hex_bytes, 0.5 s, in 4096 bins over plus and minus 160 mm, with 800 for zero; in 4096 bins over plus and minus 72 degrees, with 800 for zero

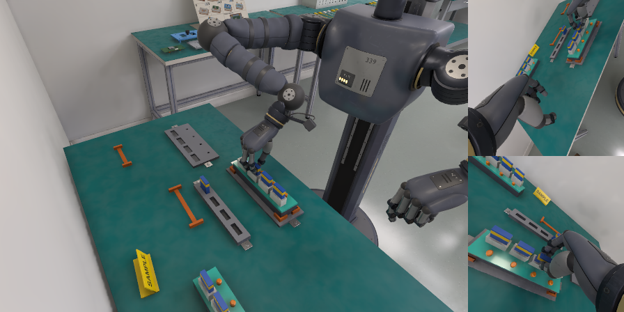R 68 563 621, -5 100 -3, -85 -6 -52, 5, tips 14 36 124, 24 55 126, 6 56 125, -11 43 56, -22 42 51. L 357 463 366, 1 100 0, 100 -1 -2, 27, tips 15 -18 124, 15 -76 125, 7 -43 74, -10 -40 66, -21 -39 59. Base. Camera 646, 1 64 77, 100 -1 0

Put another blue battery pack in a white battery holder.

80380E720800800800DAA7D769487B8258E584080F8D3848800800800800800800800800800800800800B7D800800800800800800800800800800800800800800800800800800
